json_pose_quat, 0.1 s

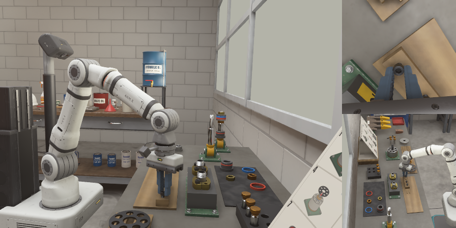R 530 -172 51, 0 0 -100, -90 44 0, 15. Base. Camera 679 -957 397, -16 98 -13, 99 17 2
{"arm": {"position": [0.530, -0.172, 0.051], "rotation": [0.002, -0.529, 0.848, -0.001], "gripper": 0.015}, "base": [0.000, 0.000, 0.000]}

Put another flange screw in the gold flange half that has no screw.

{"arm": {"position": [0.531, -0.172, 0.053], "gripper": 0.010}}
